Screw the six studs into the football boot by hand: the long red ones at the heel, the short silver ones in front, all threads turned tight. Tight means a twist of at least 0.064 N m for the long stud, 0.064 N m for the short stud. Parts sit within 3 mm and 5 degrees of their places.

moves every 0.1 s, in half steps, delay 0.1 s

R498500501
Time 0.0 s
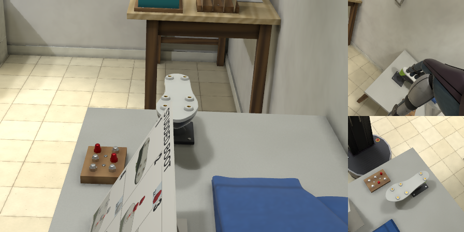C525 R425571614500600500600500506081t513490603i518589604m503590605r489590602l476588586e402501550

B505502498
B517507492
B532513485
B541516481
B540516482
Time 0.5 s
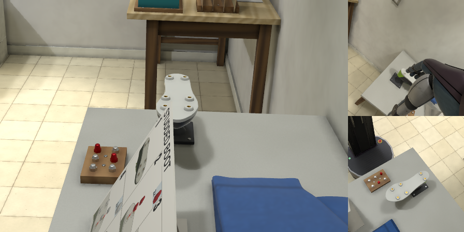C525 R433571615501600501600499503081t513490603i518589604m503590605r489590602l476588586e408501552

B530512486
B515506493
hold
hold
hold
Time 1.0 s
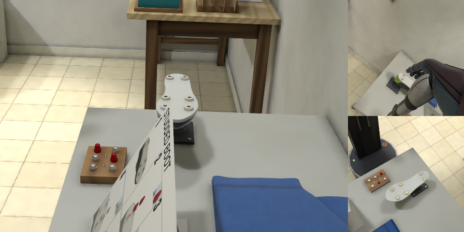C525 R445571617500600500600500500081t513490603i518589604m503590605r489590602l476588586e419500554

hold
hold
hold
hold
hold
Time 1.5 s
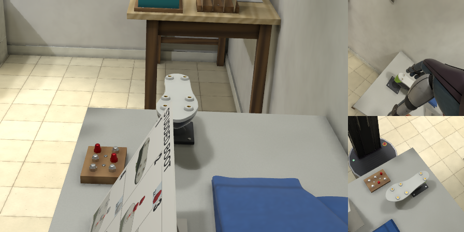C525 R446572617500600500600500500081t513490603i518589604m503590605r489590602l476588586e419501554

R498504501
R501518502e500518500
R501536502e500536500
R498550501e500548500
R498552501e503548501
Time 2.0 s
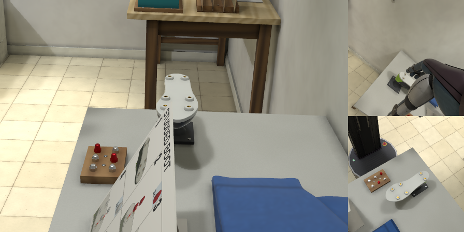C525 R446576617500600500600500500081t513490603i518589604m503590605r489590602l476588586e419504554

R498550501e503548501
R501540502e497544499
R499524503e497530497
hold
R498498501
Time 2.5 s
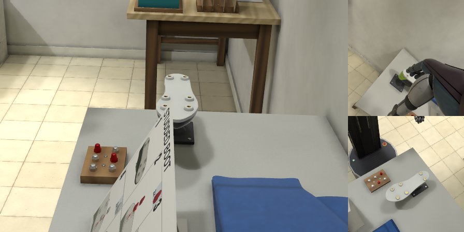C525 R446586617500600500600500500081t513490603i518589604m503590605r489590602l476588586e419515554

hold
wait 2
Rm500498500
Ri498500500m500483498r500489501l500497502
Ri496500500m500460486r500467495l501480506
Ri496500500m501452466r501448474l505453495
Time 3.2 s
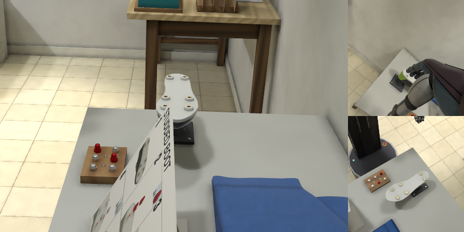C525 R446586617500600500600500500081t513490603i517589604m503585605r489588602l476587586e419515554

Ri497500500m502465461r502456458l506448471
Rm502485471r502477459l504466461
Rr500495477
Rr500500492l500501488
Rt500502501i500498501r500500497l501501495
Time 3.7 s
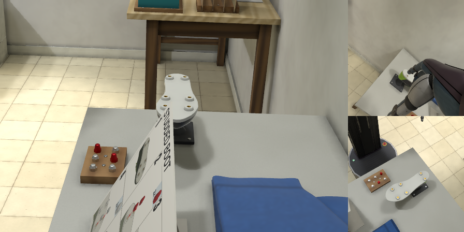C525 R446586617500600500600500500060t513489603i513589604m505536564r491534558l482532555e419515554

R502508489t500512501i500489501e509508488
R504518471500502500500e516510475
R511530449500504500500t500513500i500487500l500500499
R516538433500504500500t500510500i500488500
R519548419500504500500t500512500i500487500
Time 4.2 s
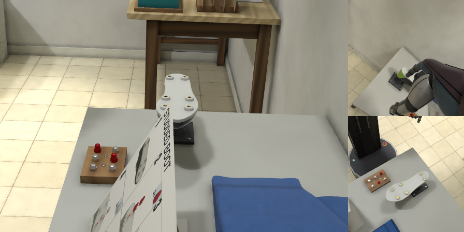C525 R447589612500600500600500499042t513502605i513577605m505536563r491534555l482533551e421516550

R520554408500504500500t500513500i500487500e525524427
R519556406500504500500t500511500i500495500e526530425
R519556406498504501500t500502500i500495500e521532424
R521558405498504501500t500501500e516534426
R520560408499504498500m500500499
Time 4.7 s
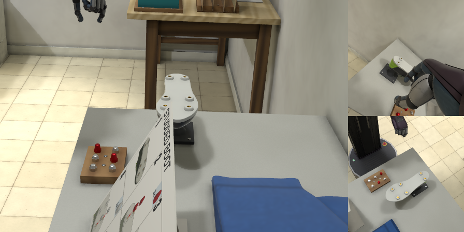C525 R452602590500600501600500496020t513517605i513562605m505536563r491534555l482533550e427522533

R519564412499504498500t501511498i501490498m500500498r500500499l500500499
R517570417498504501500t500502500i500499500m500501500r500500501l501500500
R515580424498504501500i499502500r500500501
R515588431500504500500i499505501m500500501
R513594442499504498500e524594442
